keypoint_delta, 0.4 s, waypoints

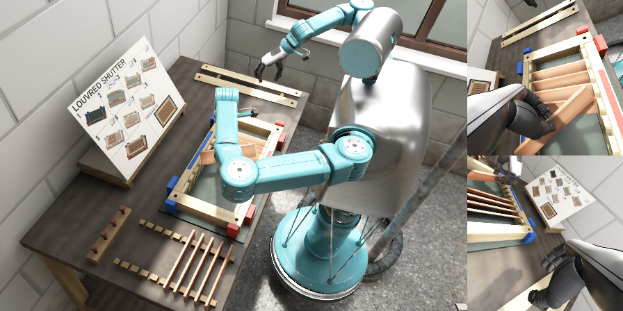R 201 917 1198, 0 100 0, -99 0 -15, 49, tips 15 14 124, 21 79 126, 4 79 125. L 42 934 827, 11 88 -45, 20 -47 -86, 2, tips 15 -39 124, 22 -55 125, 4 -56 126. Base. Camera 1040, 5 76 65, 100 -7 0

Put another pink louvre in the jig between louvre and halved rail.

R500500500505500501496500499t500500500i500500500m500500500 L589510663444475465457476454t502485494i499510496m500506497 B500500500
